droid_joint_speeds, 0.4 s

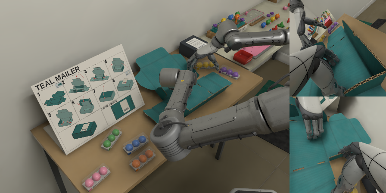R joints 40 40 -54 102 45 -65 21, 632 -142 69, -11 -10 -99, 76 63 -15, 104, tips 8 -14 130, 25 118 132, 2 122 131, -11 118 129. L joints 39 36 -57 98 63 -51 -29, 595 62 18, 12 -1 -99, -13 99 -2, 76, tips 11 -5 133, 26 -99 135, 6 -95 135, -11 -96 131. Torso joints 805. Base. Camera -4 819 916, 55 -49 -68, -66 -75 0

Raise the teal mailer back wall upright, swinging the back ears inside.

[-0.19, 0.06, 0.02, 0.38, -0.33, -0.10, 0.42, 0.02, 0.000, 0.000, 0.000, 0.000, 0.000, 0.000, 0.006, -0.011, 0.001, 0.000, 0.000, 0.000, 0.00, 0.00, 0.00, 0.00, 0.01, 0.00, 0.00, 0.42, 0.000, 0.001, 0.002, 0.002, -0.003, -0.001, 0.000, 0.000, 0.000, 0.000, 0.000, 0.000, -0.001, 0.000, 0.000, 0.000]
